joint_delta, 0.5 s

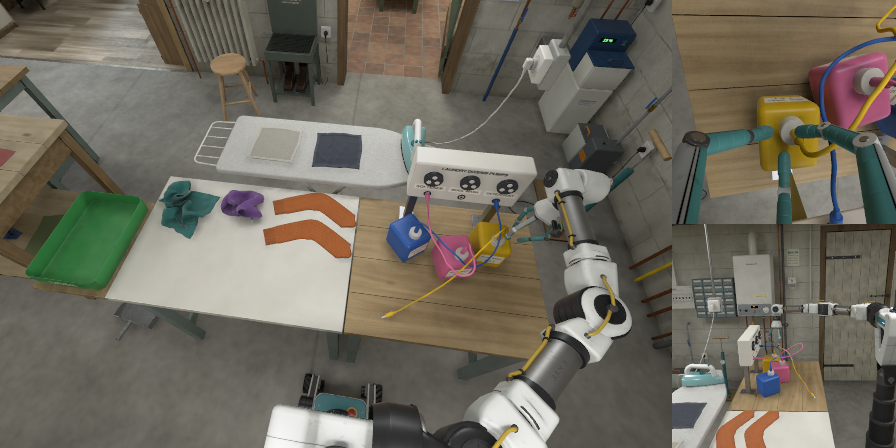R joints 86 48 -84 50 95 -88 -57, 673 -513 211, 3 17 -99, 53 83 16, 29, tips 0 -21 199, 18 11 200, -18 10 200. Torso joints 460. Base. Camera 50 0 1151, 52 8 -85, 15 -99 -1

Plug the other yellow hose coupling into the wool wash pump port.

R512746492834569537504497t500501500i499499500m500499500 T496 B500500500
